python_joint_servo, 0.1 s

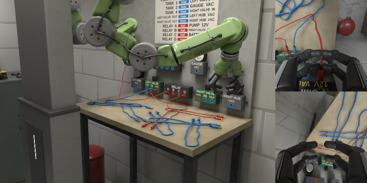R joints 49 -27 76 64 152 140 -39, 407 -416 179, 33 24 -91, -58 82 0, 13, tips 18 -15 130, 18 14 130, -18 15 130, -18 -14 130. L joints 14 23 49 38 55 -142 -49, 601 331 200, 0 0 -100, 0 100 0, 0, tips 19 6 129, 18 -4 129, -18 -8 130, -18 9 130. Torso joints 819. Base. Camera -512 -890 395, 68 70 -21, 72 -69 0
right.servo_j([0.858, -0.478, 1.332, 1.118, 2.651, 2.435, -0.678])
right.gripper.move(0.013)
right.move_thumb(0.018, -0.015, 0.130)
right.move_index(0.018, 0.014, 0.130)
right.move_middle(-0.018, 0.015, 0.130)
right.move_ring(-0.018, -0.014, 0.130)
left.servo_j([0.252, 0.401, 0.860, 0.655, 0.967, -2.477, -0.861])
left.gripper.move(0.000)
left.move_thumb(0.019, 0.006, 0.129)
left.move_index(0.018, -0.004, 0.129)
left.move_middle(-0.018, -0.008, 0.130)
left.move_ring(-0.018, 0.009, 0.130)
torso.move(0.819)
base.move(0.000, 0.000, 0.000)

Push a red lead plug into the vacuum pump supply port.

right.servo_j([0.860, -0.481, 1.334, 1.119, 2.651, 2.436, -0.681])
right.gripper.move(0.014)
right.move_index(0.018, 0.015, 0.130)
right.move_middle(-0.018, 0.014, 0.131)
right.move_ring(-0.018, -0.015, 0.130)
left.servo_j([0.255, 0.360, 0.948, 0.638, 1.014, -2.538, -0.817])
left.gripper.move(0.014)
left.move_thumb(0.019, 0.014, 0.131)
left.move_index(0.018, -0.015, 0.130)
left.move_middle(-0.018, -0.016, 0.130)
left.move_ring(-0.018, 0.016, 0.130)
